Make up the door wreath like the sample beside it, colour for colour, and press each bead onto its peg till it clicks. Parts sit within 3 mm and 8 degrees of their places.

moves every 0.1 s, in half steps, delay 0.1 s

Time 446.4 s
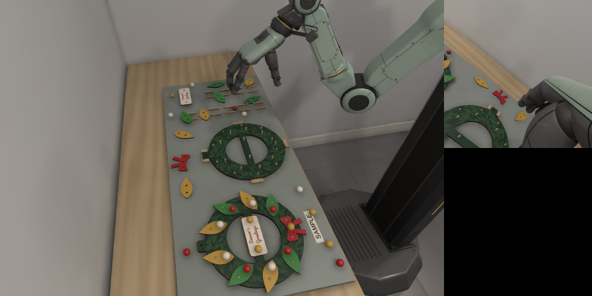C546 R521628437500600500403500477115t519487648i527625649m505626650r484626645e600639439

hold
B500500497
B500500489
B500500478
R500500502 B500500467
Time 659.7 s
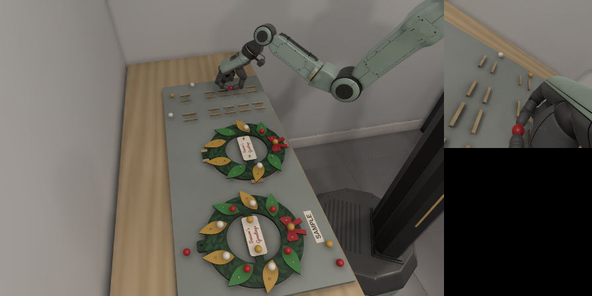C546 R502679502498600501400498507006t522538629i524571631m508554576r487551568e604649465

R497502394
R497500394
R497500396
R499500396
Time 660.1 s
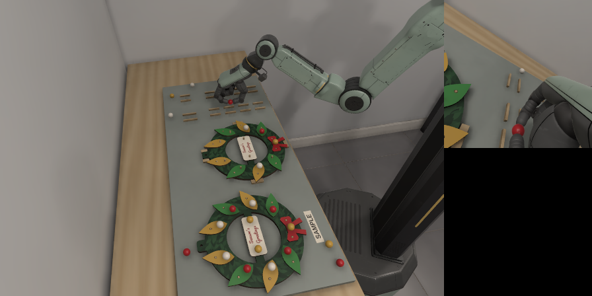C546 R501679479498600501400498507006t522538629i524571631m508554576r487551568e608653455

R497500396
R498506402
R498512415
R498522437
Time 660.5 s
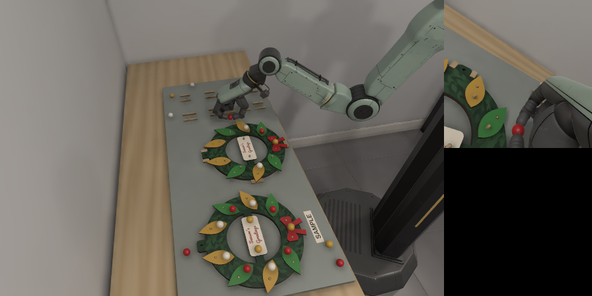C546 R501680457498600501400498507006t522538629i524571631m508554576r487551568e611655447

R500532465
R500528486
R501514496
hold
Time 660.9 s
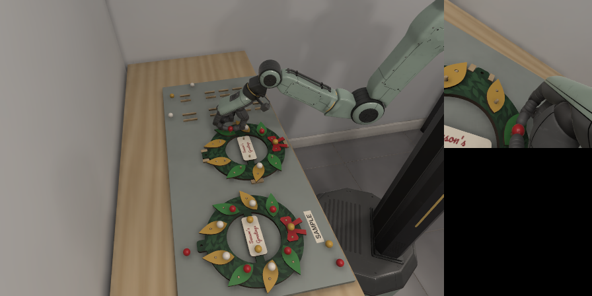C546 R501685449498600500400498507006t522538629i524571631m508554576r487551568e613656444

hold
R500500500
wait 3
R498500502
R498502502
R500504500
R500506500
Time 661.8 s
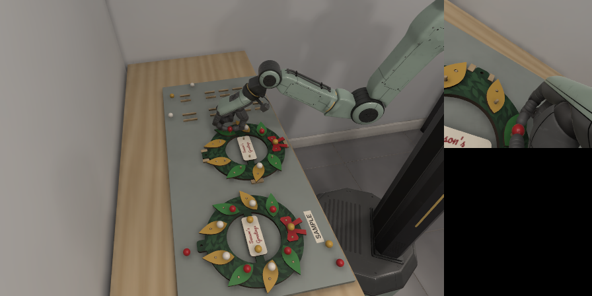C546 R501686450498600500400498507006t522538629i524571631m508554576r487551568e613656444

R500506500
R500508500
R500508500
R500506500
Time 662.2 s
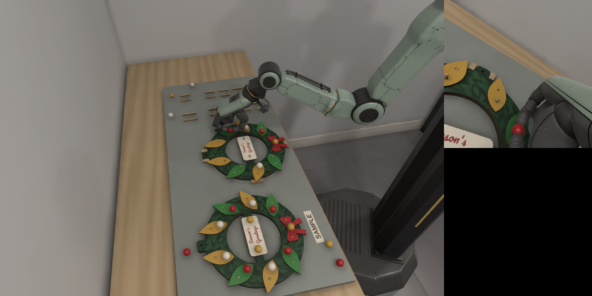C546 R501687450498600500400498507005t522538629i524571631m508554576r487551568e614656444

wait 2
Rt501503499i501496498
Rt500501500i500499500
Rt500499500i500501500
hold
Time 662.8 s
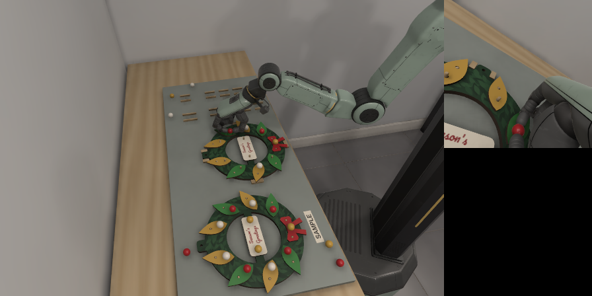C546 R501688450498600500400498507006t522538629i524571630m508554576r487551568e614656444

Rt500499500i500501500
Rt500499500i500501500
Rt500496500i499503500
Rt500495500i499504500
Rt500497500i499505500m500499503r500499503
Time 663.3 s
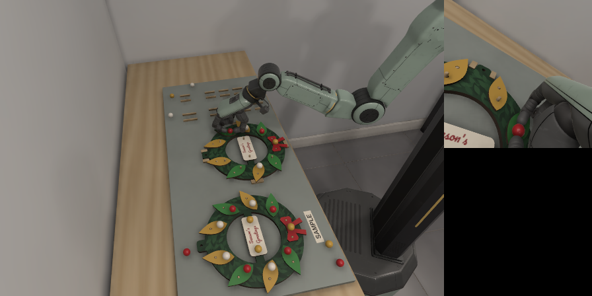C546 R501688450498600500400498507011t522534629i524575631m508554576r487551568e614656444

Rt500501500m500498508r500499506
R500498500m500498509r500497508
R500488500m500499508r500498507
R500478500m500501506r500499505
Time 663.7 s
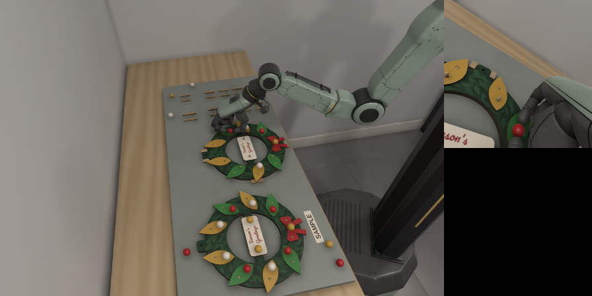C546 R501687450498600500400498507013t522533629i523579631m508552584r487549575e614656444

R496476499500500502500r500500503
R490478500501500504500r500500502
R480486501501500506500m499500501
R473496502501500506500
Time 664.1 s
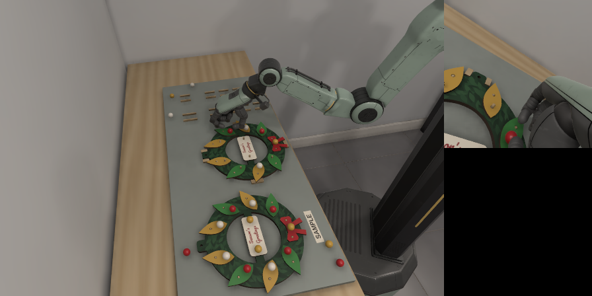C546 R500683450496600500400496507013t522534629i523579631m508553589r487548579e613656444

R480504501m500500501
R492508501500500502500
R498510500
R500512500
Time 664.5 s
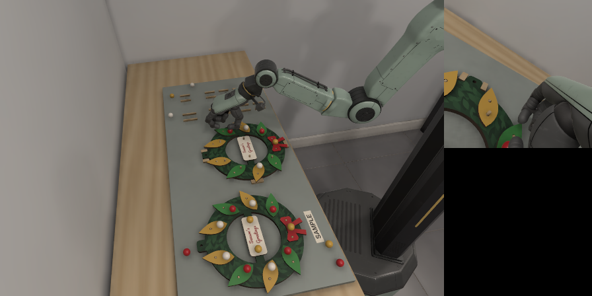C546 R495683450493600501400493507013t522534628i523579631m508553590r487548580e611655444

R500514500
R500518500
hold
Rt501499502
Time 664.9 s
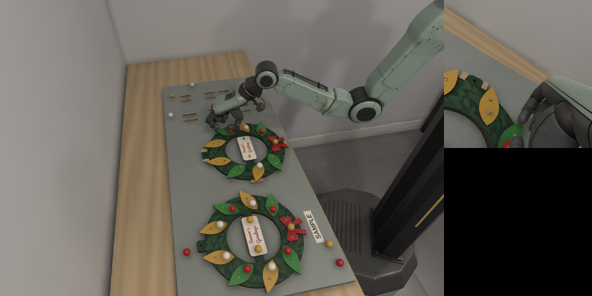C546 R495684450493600500401493507012t522535627i523579631m508553590r487548580e611655444

Rt501499503
hold
R500512498t501498503
R503494494
R508476487t501497503
R525472462500498500500t500498501
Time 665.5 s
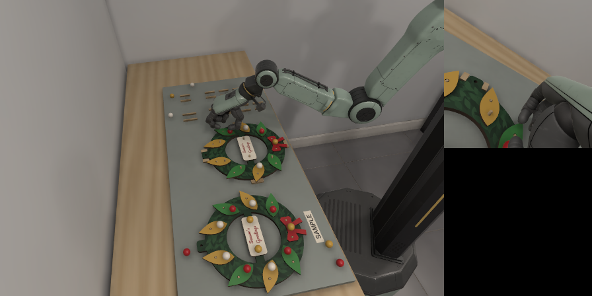C546 R496683449493600500400493507013t523533630i523579631m508553590r487548580e611655444

R545480437500494500500t499500499
R556490420500494500500
R559496414500494498500t500501499
R557500414498494498500
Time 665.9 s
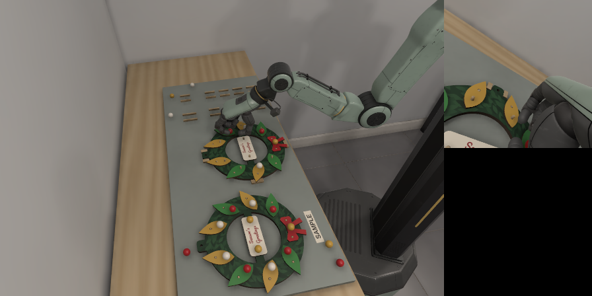C546 R506679435493600501400493504014t522533629i523579631m508553590r487548580e617657441

R556502416498494498500
R559502414500494498500
R559500414498492498500
R557500414498492498500
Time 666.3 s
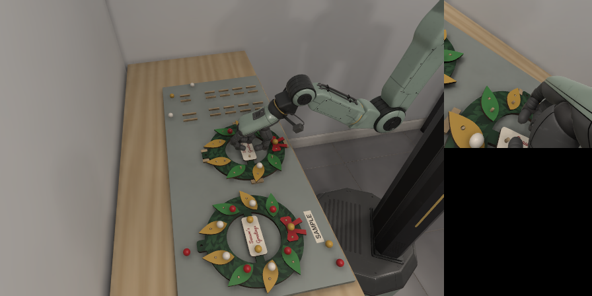C546 R519679416494600501400494499013t522533629i523579631m508553590r487548580e627659437

R557500414498494498500
R557500414498494498500
R557500414498494498500
R559500414499494496500
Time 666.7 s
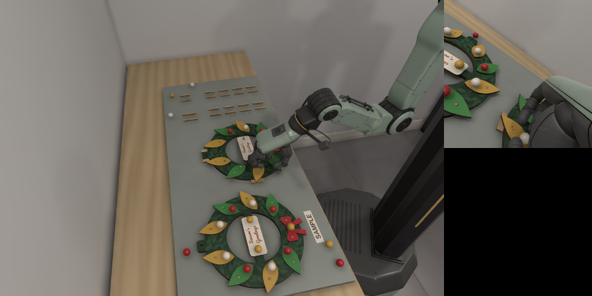C546 R530679399495600500400495495013t522533629i523579631m508553590r487548580e634660436

R559500414498492498500
R557500414500492498500
R556500416500494498500
R557500414498494498500
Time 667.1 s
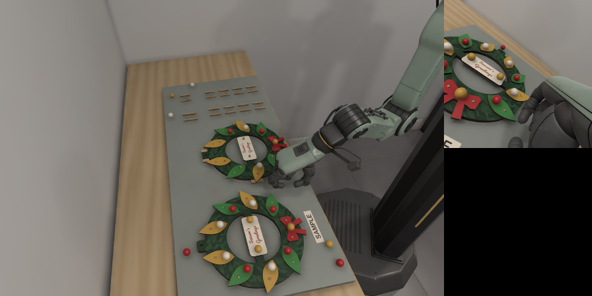C546 R543679380496600500401496490013t522533629i523579631m508553590r487548580e637661434

R557500414498492498500
R559500414499492496500
R556500416499494496500
R551500425498494498500
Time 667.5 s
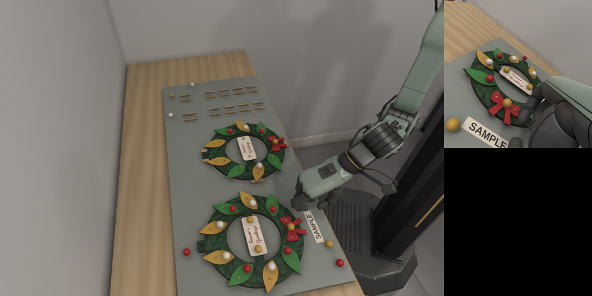C546 R556679361497600500401497485013t522533629i523579631m508553590r487548580e636660430

R543502438
R532512455500496498500
R519518469
R509514485
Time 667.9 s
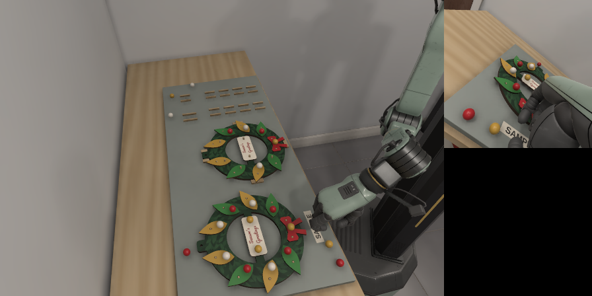C546 R566680346497600500402498482013t522533629i523579631m508553590r487548580e636659424

R503504496
hold
hold
hold
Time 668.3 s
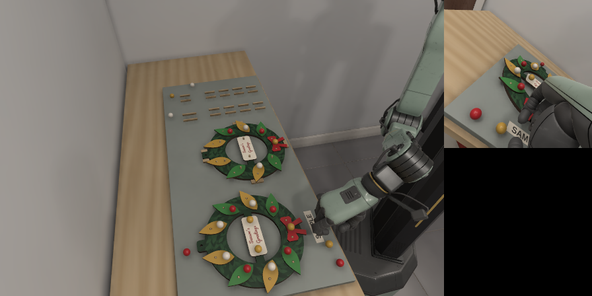C546 R567682345498600500402498481013t522533629i523579631m508553590r487548580e636659424

hold
R494510489
R487520478
R487526478
R492530485
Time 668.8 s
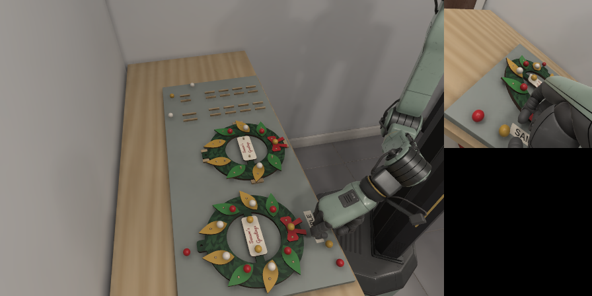C546 R566684342498600500402498481013t522533629i523579631m508553590r487548580e635659422

R497528493
R500524500
R502520502
R502518502
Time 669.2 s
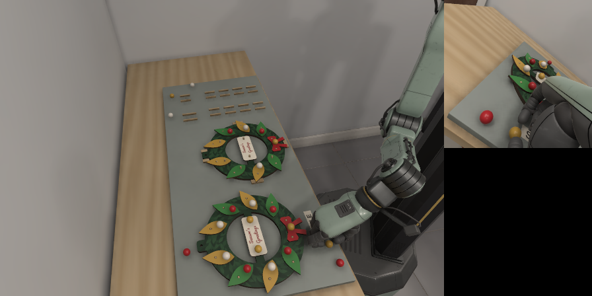C546 R565690340498600500402498481013t522533629i523579631m508553590r487548580e635659422

R500510500
Ri500501500
hold
hold
Rt500503501i500497501
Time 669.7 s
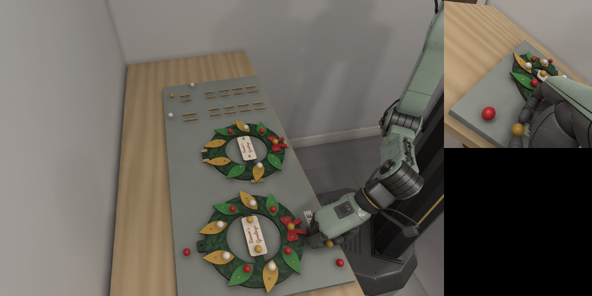C546 R565692341498600500402498482013t522533628i523579630m508553590r487548580e635659423

Rt500505501i500496501
Rt500505500
Ri501495500
Ri501495500
Ri501495500
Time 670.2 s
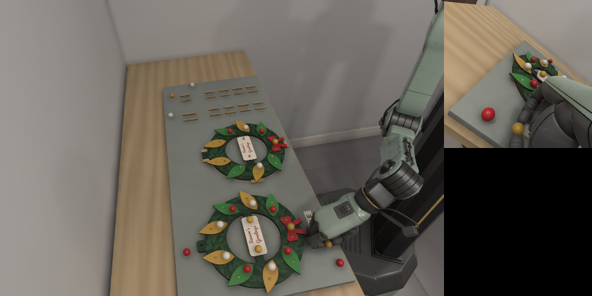C546 R565692341498600499402498482008t522537629i523577630m508553590r487548580e635659423

Rt500502500i500495500
Rt500499500i500499500
Rt500501499i500498499m500500497r500500498
Rt501502498i501497498m500499496r500500496
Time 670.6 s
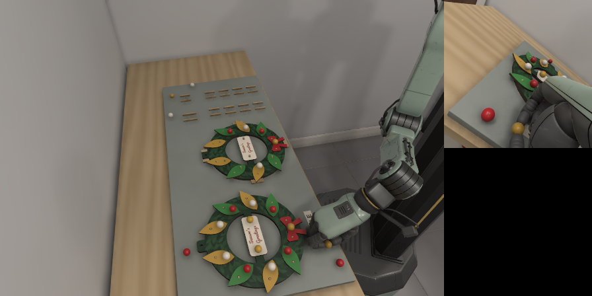C546 R565692340498600499402497482006t522538629i524574630m508553590r487548580e635659423

Rt501503499i501496499
Rm500500496r500500496
Rm500500496r500500497
Rm500500496r500500497
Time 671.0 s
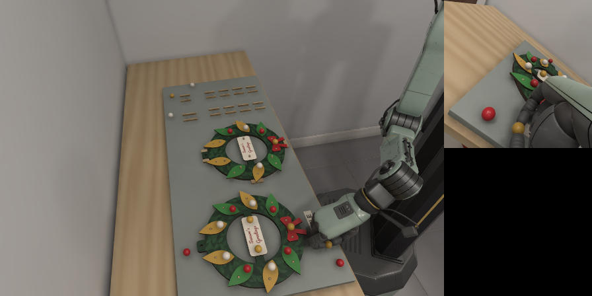C546 R565692341498600500402498482005t522539627i524573629m508552585r487548575e635659423

Rm500500496r500501497
R502500500
R502492500i500496499m500500496r500501497
R500476502
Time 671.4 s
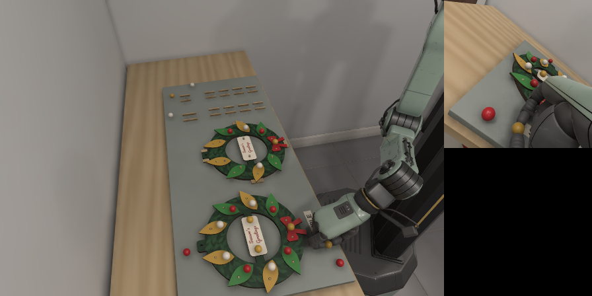C546 R565692341498600500402498482005t522539628i524573630m508552580r487549571e635659423

R497456504t500504499m500501497r500501497
R486448522
R469450550
R456464572i501496499m500501499r500502499
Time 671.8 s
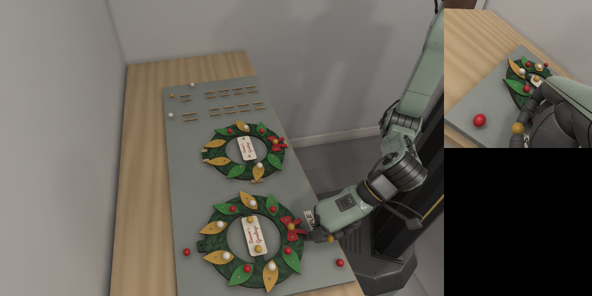C546 R564684343498600500402498481005t522539628i524573630m508553576r487550568e634659422

R447484585
R444496590500500500500
R446500592
R446500590
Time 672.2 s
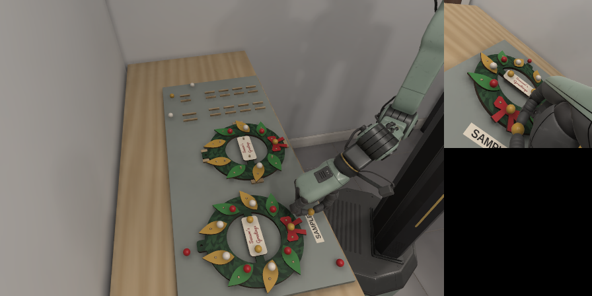C546 R554679358498600499402498481005t522539628i524572630m508554575r487552567e634660428

R444500592
R444500592
R444500590
R444502590
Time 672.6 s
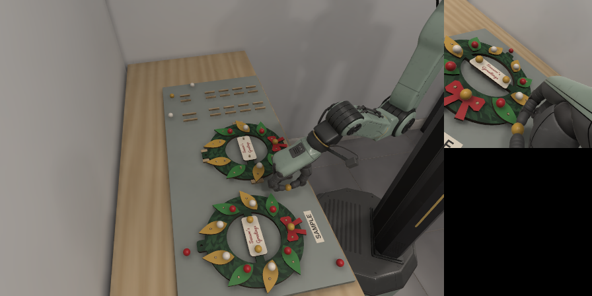C546 R540679381499600499402498481005t522539628i524572630m508554575r487552567e634660434

R444500590
R444500590
R444500590
R449504587
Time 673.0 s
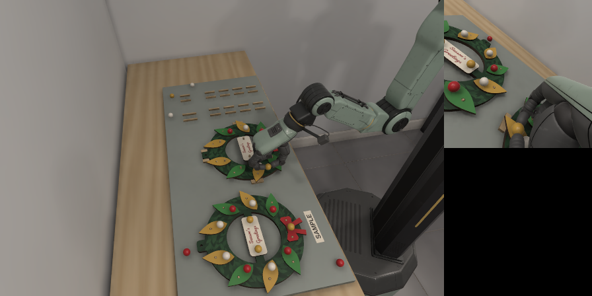C546 R528679401498600499402498481005t522539628i524572630m508554575r487552567e631660436

R455512576
R466522555
R481534529
R494530513
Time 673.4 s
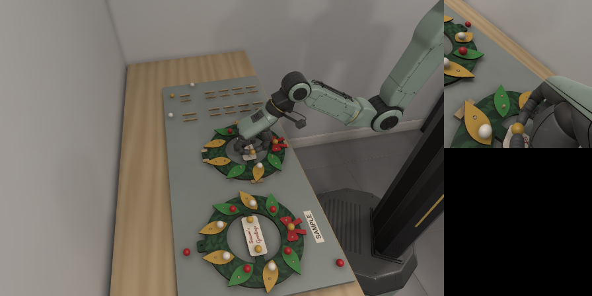C546 R518681416498600499402498481005t522539628i524572630m508554575r487552567e626659438

R499514504
hold
hold
hold
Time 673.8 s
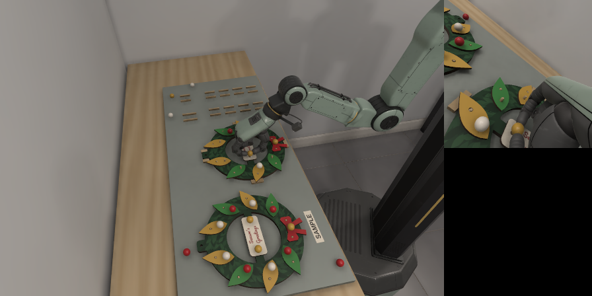C546 R517686419498600499402498481005t522539628i524572630m508554575r487552567e627659439

hold
R498500500
R498500502
R498502502
R500504500
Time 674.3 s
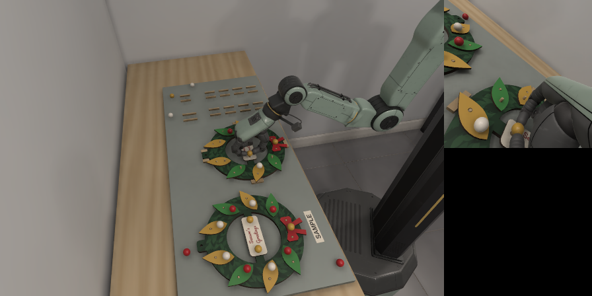C546 R517686419498600500402498481005t522539628i524572630m508554575r487552567e626659439

R500504500
R500506500
R500508500
R500510500
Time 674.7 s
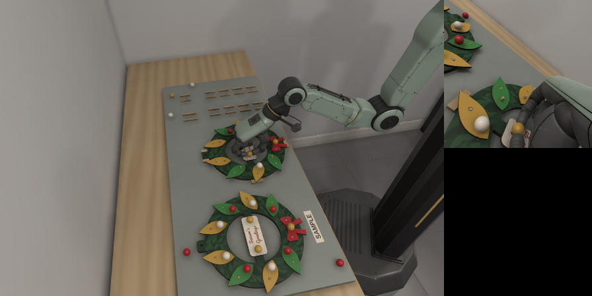C546 R516687419498600500402498481005t522539628i524572630m508554575r487552567e627659439

R500506500
hold
Rt502504499
hold
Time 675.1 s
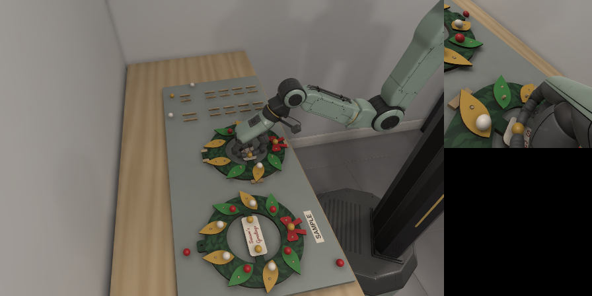C546 R517688419498600500402498481005t522539628i524572630m508554575r487552567e627659439

Rt501503499i500497499
Rt500501500i500499500
Rt499500500i500501500
Rt499499500
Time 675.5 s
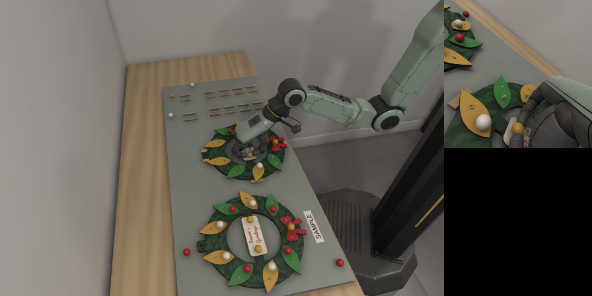C546 R517688419498600500402498481006t523538629i524573631m508554575r487552567e627659439

hold
Rt500498500i500501500
Rt500496500i500503500
Rt500495500i500504500
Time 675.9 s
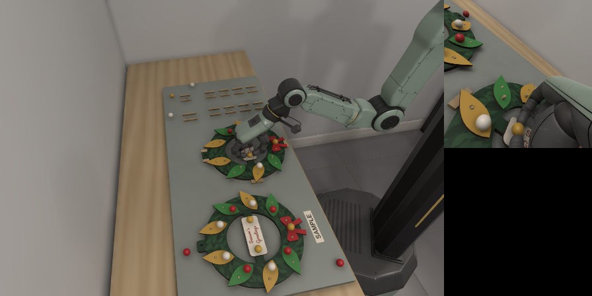C546 R517688419498600500402498481008t522537628i524574631m508554575r487552567e627659439

Rt500498500i499504500m500499504r500498504
Rm500498508r500497507
R500498500t500501500m500499510r500497508
R500490500m500500508r500499507
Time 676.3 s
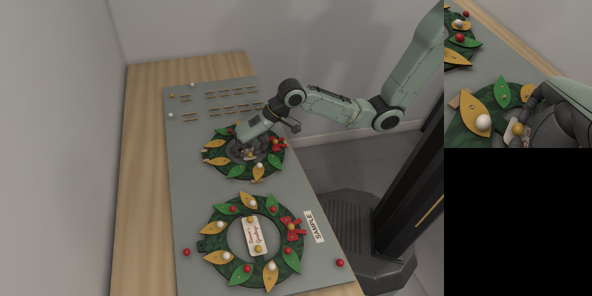C546 R517688419498600500402498481013t522533628i523578631m508553579r487550571e627659439

R498480500m500500506r500499505
R494474499500500502500r500500503
R490476496499500504500r500500502
R481486493499500506500
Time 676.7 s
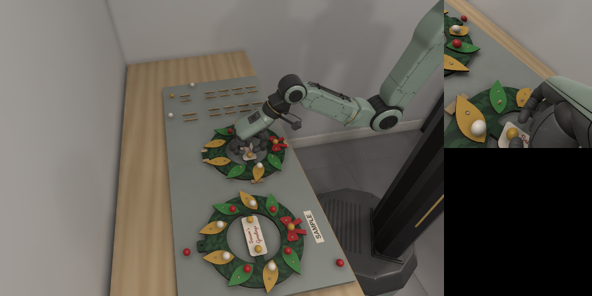C546 R516683419497600499402497481013t522534628i523579631m508552589r487548579e626659439

R475496492499500506500
R481504493
R490508496500500502500m500500501
R498510500
